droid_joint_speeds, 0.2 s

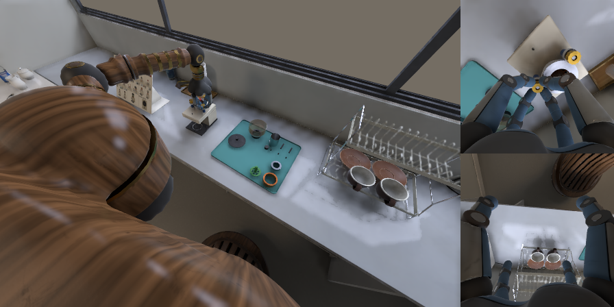R joints 102 97 -63 135 114 -104 -15, 365 -469 1302, 0 0 -100, 61 79 0, 195, tips 0 -110 179, 109 0 179, 0 109 179, -109 0 179. L joints 79 90 -96 95 85 -83 -68, 625 618 1067, 4 7 -100, -9 99 7, 18, tips 0 19 178, 17 -2 178, -3 -19 178, -20 2 178. Torso joints 423. Base. Camera 93 42 1657, 47 33 -82, 57 -82 0

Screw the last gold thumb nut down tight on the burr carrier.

[0.00, -0.03, -0.04, 0.03, -0.04, 0.02, 0.01, 0.00, 0.000, 0.000, 0.000, 0.000, 0.000, 0.000, 0.000, 0.000, 0.000, 0.000, 0.000, 0.000, -0.01, -0.02, -0.03, -0.02, -0.03, 0.02, -1.25, 0.98, 0.000, 0.000, 0.000, -0.001, 0.006, 0.000, 0.009, -0.001, 0.001, 0.001, -0.007, 0.000, 0.021, 0.000, 0.000, 0.00]
